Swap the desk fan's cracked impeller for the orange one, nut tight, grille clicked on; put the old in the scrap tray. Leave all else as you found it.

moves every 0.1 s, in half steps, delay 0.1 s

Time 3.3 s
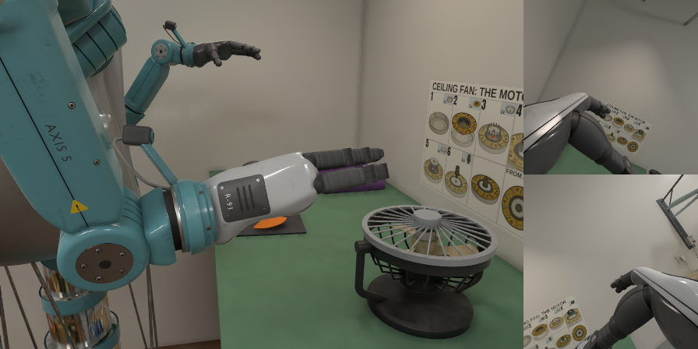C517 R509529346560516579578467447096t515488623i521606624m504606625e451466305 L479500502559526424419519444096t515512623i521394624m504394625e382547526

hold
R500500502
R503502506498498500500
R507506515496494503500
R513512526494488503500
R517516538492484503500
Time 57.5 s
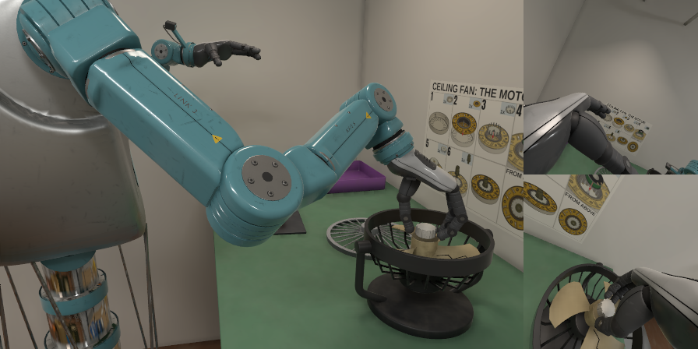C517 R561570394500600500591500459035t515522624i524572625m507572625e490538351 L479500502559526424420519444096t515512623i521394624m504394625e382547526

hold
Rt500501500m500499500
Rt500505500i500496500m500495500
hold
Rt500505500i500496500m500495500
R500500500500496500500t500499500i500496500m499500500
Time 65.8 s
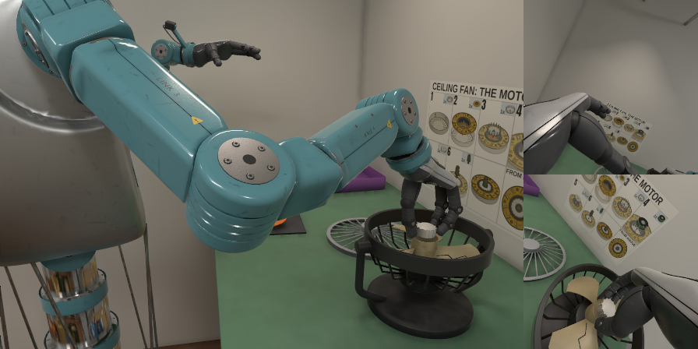C517 R561569394499600500598501521035t515522624i524572625m506571625e487530335 L479500501559526424419519444096t515512623i521394624m504394625e382547526

R500500500498594500500
R500500500498570500500e517516560
R498500500498542500500
R498502500498518500500
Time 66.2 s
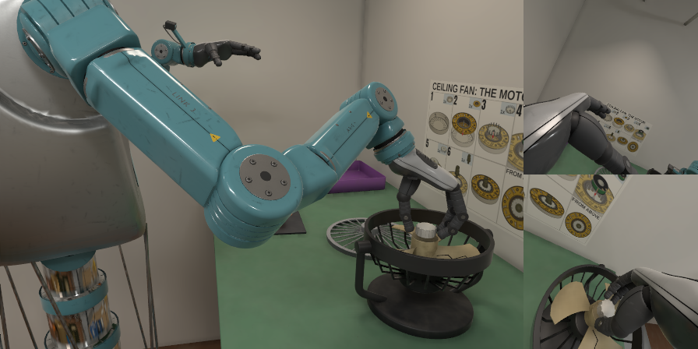C517 R561569394500600500593500463035t515522624i524572625m506571625e490537349 L479500502559526424420519444096t515512623i521394624m504394625e382547526

hold
hold
hold
R500500498t500506500i500496500m500496500
hold
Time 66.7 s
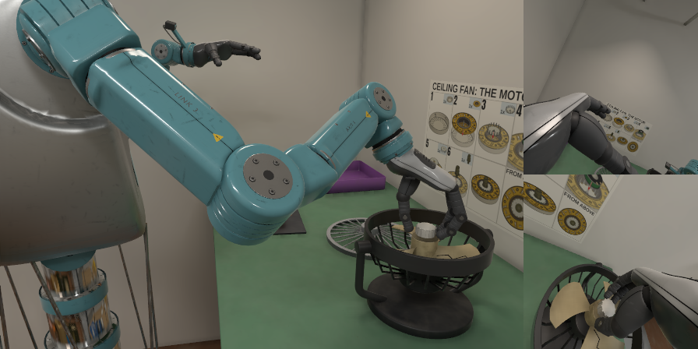C517 R561569395500600500591500459035t515522624i524572625m506571625e490537351 L479500502559526424419519444096t515512623i521394624m504394625e382547526

R502500500500498500500m500496500
R502500500500492500500t500501500i500501500m500501500
R500500500500466500500t501512497i499496499m500496498
R500500500500438500500t502523492i498490497m500490496
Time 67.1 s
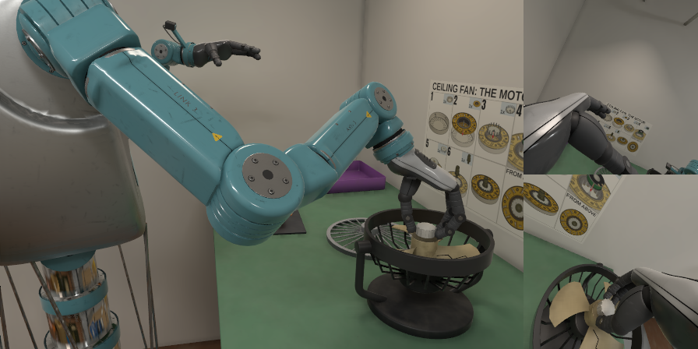C517 R561569394500600500593500464028t515526625i524569625m506568625e490537350 L479500502559526424420519444096t515512623i521394624m504394625e382547526

R500500498500414500500t503529489i498487496m500487495
R502500498500400500500t502526490
R502500500500394500500t501526491i499488497
R502500500500394500500t500525491
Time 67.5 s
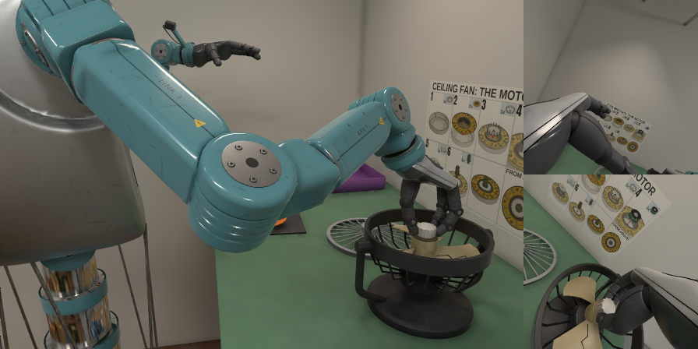C517 R561570394500600499597501526023t517529624i524567624m506567624e487531337 L479499501559526424419519444096t515512623i521394624m504394625e382547526

R502500502502398502500t499523491i498489497m500489496
R502500502502402502500t499520493i498491498m500491497
R502500500502402500500t499518495i499493499m500492498
R502500500502400500500t499516495m500493498
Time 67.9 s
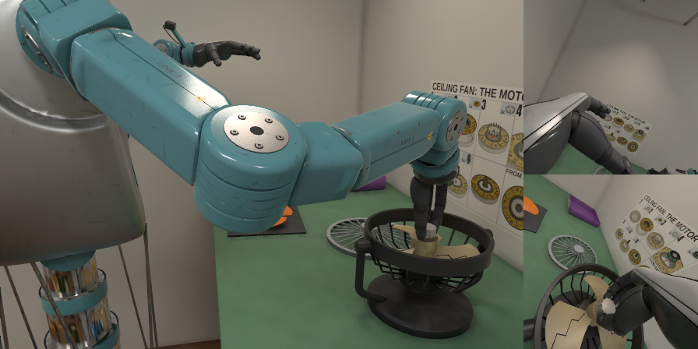C517 R561569394500600499555501584023t517529624i524567625m506567624e490524333 L479500501559526424420519444096t515512623i521394624m504394625e382547526

R502502502500398500500t499515496
R500502502500396500500t498513496i499494498m500493498
R501502504500412500500t498512496m500494498
R499502504500438500500
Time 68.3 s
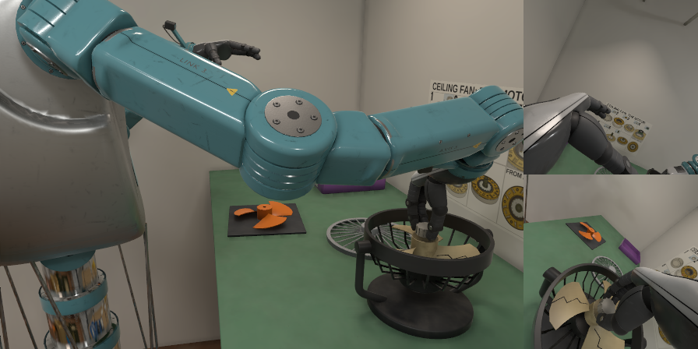C517 R561569394501600500486500599024t516528624i524567625m506567625e499522348 L479500502559526424420519444096t515512623i521394624m504394625e382547526

R498500502500466500500t499515496
Rt499520494i499493498m500492497
R500500502498496500500t500523493i498491498m499490497
Rt500522493
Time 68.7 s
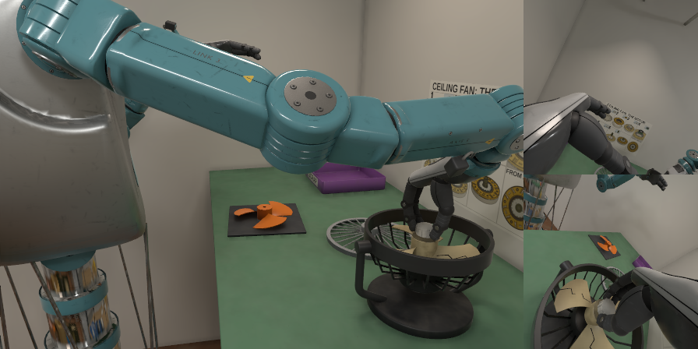C517 R561569394501600501466500594023t516528624i524566624m506567624e504518358 L479500501559526424420519444096t515512623i521394624m504394625e382547526

hold
Rt500519494i499492498m500491497
R500502502500502500500t500509498i500497499m500496499
R500502502500504500500t501500500i500501500m500501500
R500502502500526500500t500499500e485512462
R500502502500554500500t500499500i500502500m500502500
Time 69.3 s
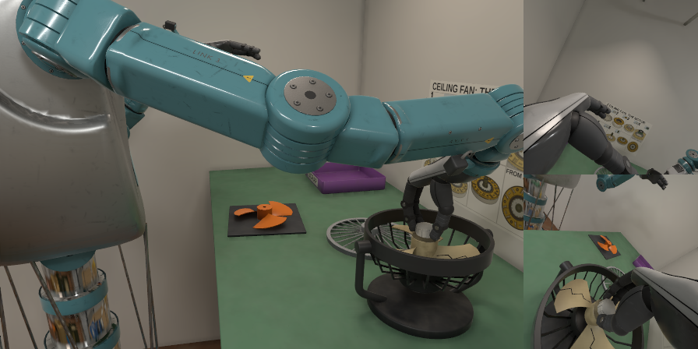C517 R561569394501600500466500594025t515527624i524567625m505567625e504518358 L479500501559526424420519444096t515512623i521394624m504394625e382547526

R500502500500580500500t500499500i500502500m500503500
R500500498502596500500t500499500i500503500m500503500
R498496500502600500500i500502500
R498496502502598500500t500498500
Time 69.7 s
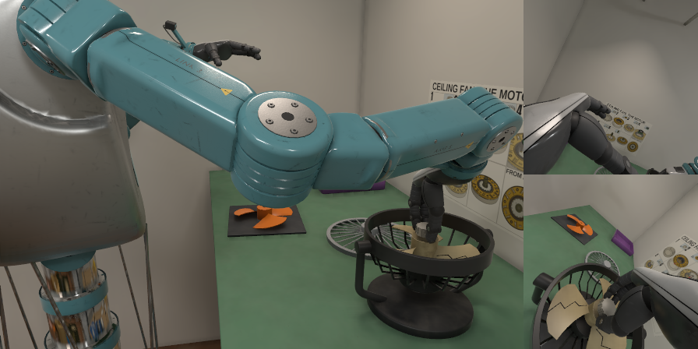C517 R561570394500600498518501598030t515525624i524569625m505570625e496522341 L479500501559526424419519444096t515512623i521394624m504394625e382547526

R498498502502596500500t500498500i500501500m501501500e463516464
R500500500502598500500t500498500e470536491
R500500500502602500500
R502500500500606498500
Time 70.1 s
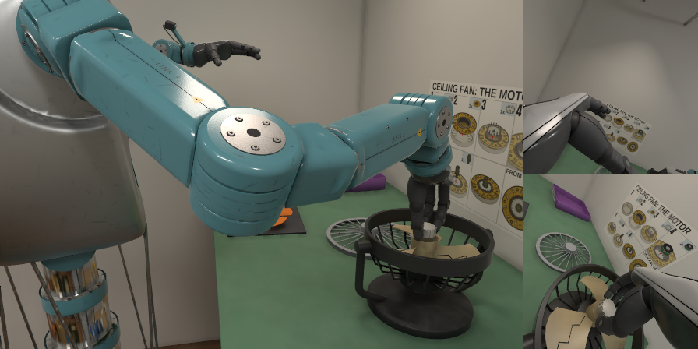C517 R561569394500600499577501563033t515523624i524571625m506571625e488525333 L479500502559526424419519444096t515512623i521394624m504394625e382547526

R502500500500606498500
R502498500500606500500
R500500500500594500500
R500500500498570500500e519516560
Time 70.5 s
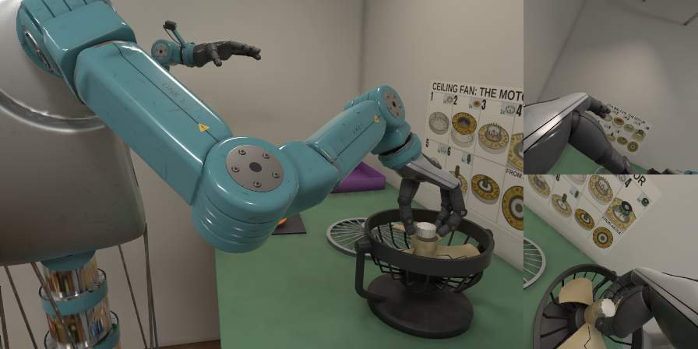C517 R561569394500600500600500493034t515522624i524571625m506571625e488534342 L479500501559526424420519444096t515512623i521394624m504394625e382547526

R500500500498542500500
R500500500498518502500
hold
hold
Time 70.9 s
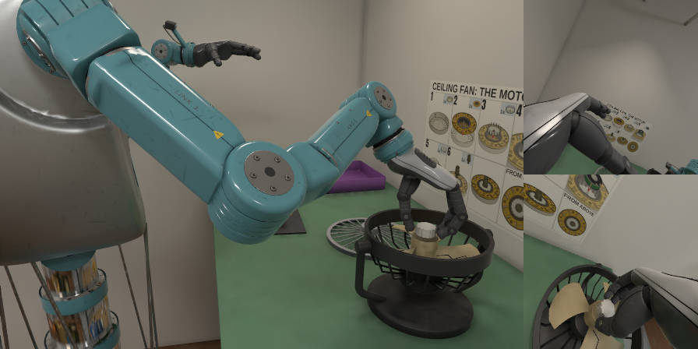C517 R561569394500600500591500459034t515522624i524571625m506571625e491536350 L479500502559526424420519444096t515512623i521394624m504394625e382547526

Rt500502500i500499500m500499500
Rt500505500i500496500m500496500
R500502500500498500500
R500500500500492500500t500504500i500497500m500496500
R500500498500466500500t500505499m500498500
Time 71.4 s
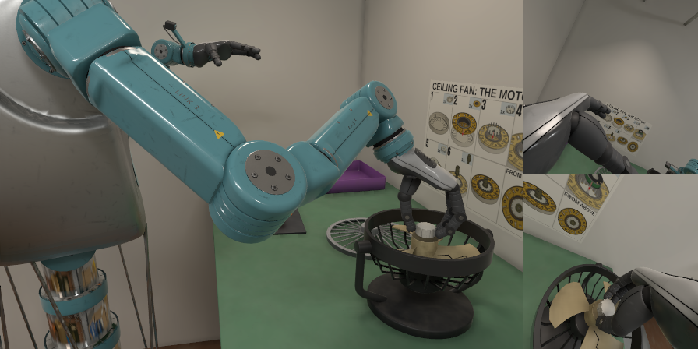C517 R561569394499600500591500459028t515525624i524568625m506568625e491536351 L479500502559526424420519444096t515512623i521394624m504394625e382547526

R500500498500438500500t502518494i499493498m500492497
R500502498500414500500t503530489i498487496m499487495
R502502500500402500500i498487496m499487495
R502500500502396500500t501527490i498487496
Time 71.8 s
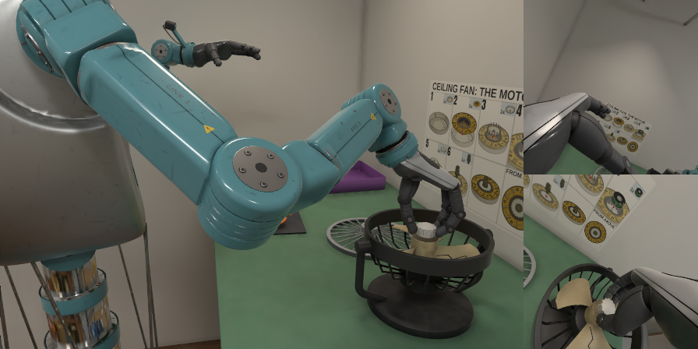C517 R561569394499600499600501498024t517528624i524567625m506567624e488533341 L479500502559526424419519444096t515512623i521394624m504394625e382547526

R502500500502394500500t500526491
R500500500502398500500t500524492i499488497m500489496e515456479
R500500500502402500500t500521493i499490498m501491497
R502500500500402500500t500519494i499491498m501492497
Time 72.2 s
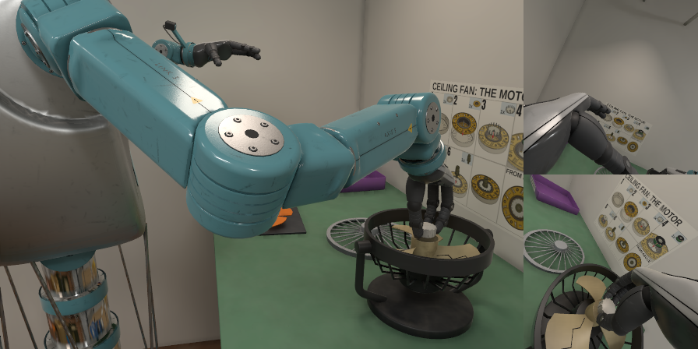C517 R561569394500600499575501567023t516528624i524567625m505566624e489523332 L479500501559526424420519444096t515512623i521394624m504394625e382547526

R502502500500400500500t499516495i499492498m500493497
R502502500500398500500t499514496i499494498m500494498
R500502502500396500500t499513497
R500502502500412500500
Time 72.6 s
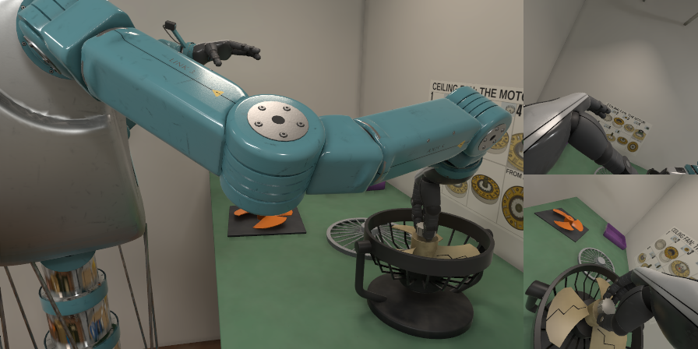C517 R561569394501600499521500598024t515528624i524567625m506567625e496522342 L479500501559526424420519444096t515512623i521394624m504394625e382547526

R498500502500440500500t500516496i498493499m500493498
R498500502498468500500t500517495
hold
R500502502498496500500t500516495i499494498
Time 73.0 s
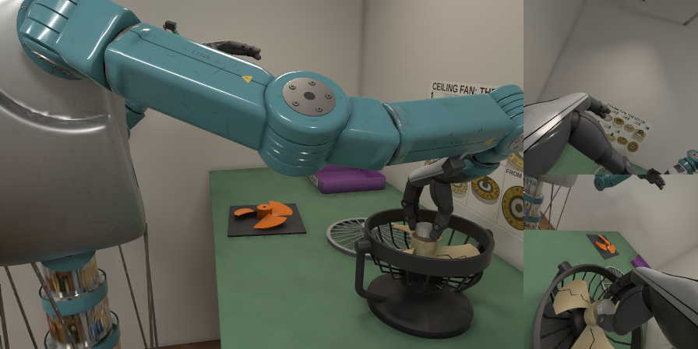C517 R561569394501600501466499594024t515527624i524567625m506567625e504518357 L479500501559526424420519444096t515512623i521394624m504394625e382547526

Rt500515496m500495498
Rt500514496i500495498
Rt500513497
R500500502498502500500t500506499i500498500m500498500
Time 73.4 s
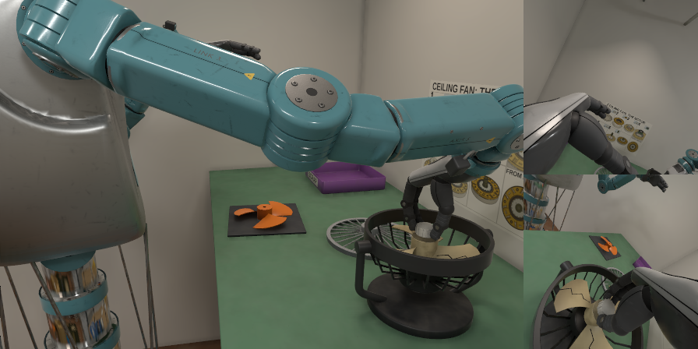C517 R561569394501600501464500593024t515527624i524567625m506567625e505517358 L479500501559526424420519444096t515512623i521394624m504394625e382547526

R500500502498506500500t500499500i499500500m500500501
R500502500498526500500i499501500m500501500
R500502500500552500500t500499500i499502500m500502500e469522430
R500502498500576500500t500499499i500503500m500503499
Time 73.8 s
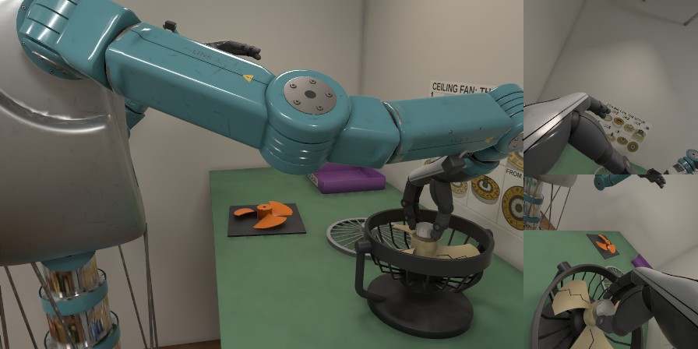C517 R561569394501600500472500596028t515525625i524567625m506567625e504519355 L479500502559526424420519444096t515512623i521394624m504394625e382547526

R500500498500590500500t500498500i500503500m500503500
R500500500500596500500t500498500
R498500502502596500500t500498500
R498500502502596498500m500501500e462512458
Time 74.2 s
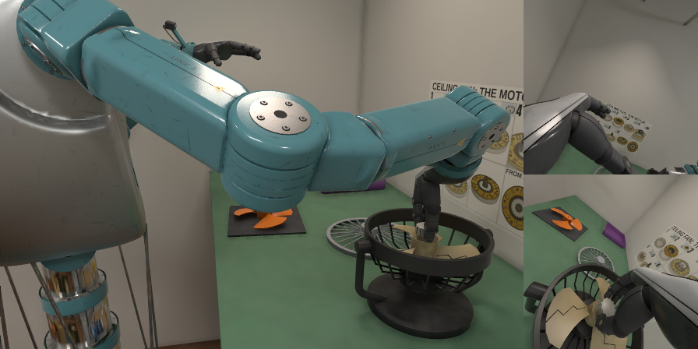C517 R561569394500600498532502595032t515523624i523571625m506570625e494521337 L479500501559526424419519444096t515512623i521394624m504394625e382547526

R500498500502598498500e469532483
R502498500502584500500i500501500m500501500
R502498500502560500500
R502500500500534498500
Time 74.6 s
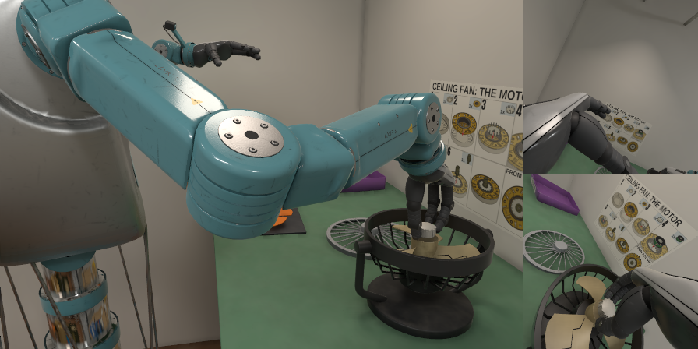C517 R561569394500600499584501555034t515522624i523571625m507571625e488525332 L479500502559526424419519444096t515512623i521394624m504394625e382547526

hold
R500500500500502500500
R500500500
Ri500501500
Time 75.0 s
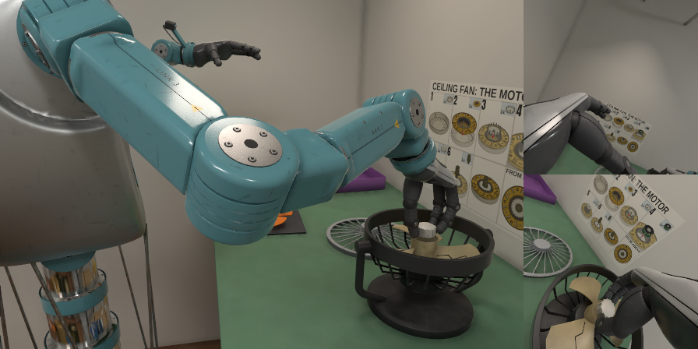C517 R561569394500600500591500542035t515522624i523572625m507572625e488527333 L479500502559526424420519444096t515512623i521394624m504394625e382547526

Rt500504500i500497500m500495500
hold
R500500500500498500500t500504500m500495500
R500500500500496500500t500501500i500497500
R500500500500478500500t500499500i500497500m500501500
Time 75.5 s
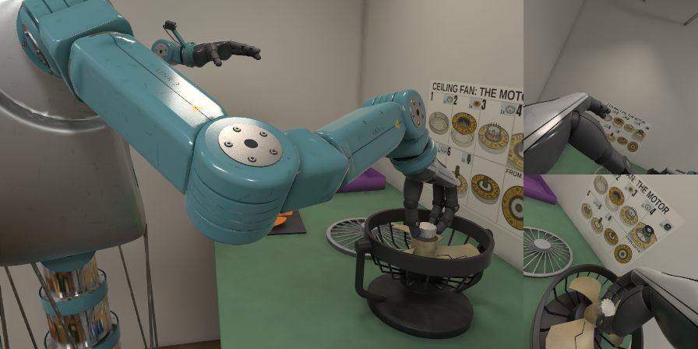C517 R561569394500600500591500542029t515525624i523569625m507568625e488527333 L479500502559526424420519444096t515512623i521394624m504394625e382547526

R500502500500452500500i500499501m500499500
R500502498500430502500t501516496i500495499m500492497
R500500498500416502500t503530490i499488496m499485494
R500500500500406500500t504533488i498485495m499483493
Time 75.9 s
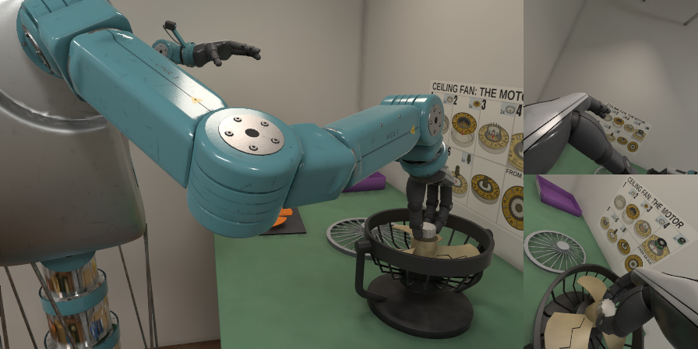C517 R561569394500600499573500568026t515526624i523567625m507567625e489524332 L479500502559526424420519444096t515512623i521394624m504394625e382547526

R500500500500402498500t503528490i498488496m499484494
R500500502500400500500t502526491
R502500502500400500500t501523492i499489497m499487495
R500500502500412500500t501519494i499492498m500489496
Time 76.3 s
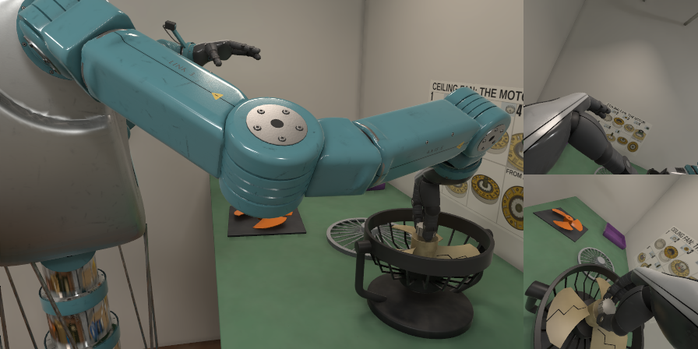C517 R561569394501600500522500598023t516528624i523566625m506566625e496523342 L479500502559526424420519444096t515512623i521394624m504394625e382547526

R500500502500438500500t500516496i499494499m500491497
R500498502498464500500t500514496i499495498m500492497
R498492500t499512497i499496499m499493498
R498492500t499511497
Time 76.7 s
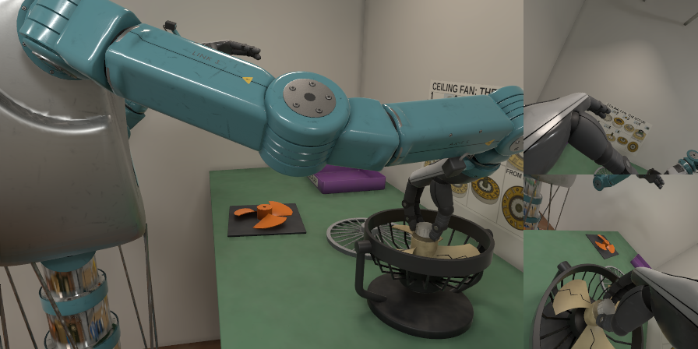C517 R561569394500600501466499594024t516527624i523566625m507566625e504518357 L479500501559526424420519444096t515512623i521394624m504394625e382547526

R500496500t499509498i500497500m500494498
Rt500508498i500498499
Ri500497499
hold
